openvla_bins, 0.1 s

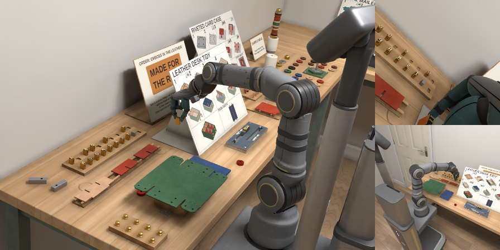R -28 -26 1658, -11 86 49, -78 -38 50, 3, tips 13 28 104, 14 49 106, 6 38 53. Base. Camera 887, 12 -88 -46

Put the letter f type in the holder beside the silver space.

144 129 137 128 128 128 0 128 128 128 128 128 128 128 128 128 128 128 128
